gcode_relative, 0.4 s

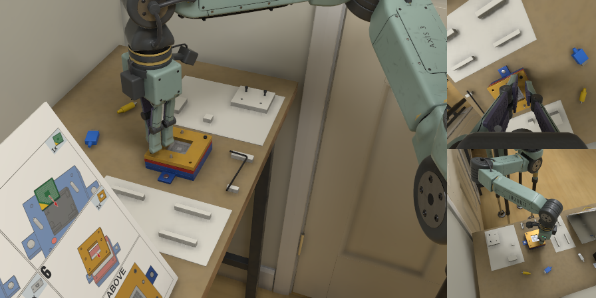R 661 -191 59, 0 0 -100, 76 -65 1, 13. Base. Camera 494 461 594, 6 -76 -64, -99 -10 3

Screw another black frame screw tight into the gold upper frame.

G91 G1 X-35.6 Y-58.6 Z4.3 A-0.2 B0.0 C39.8 S17.0
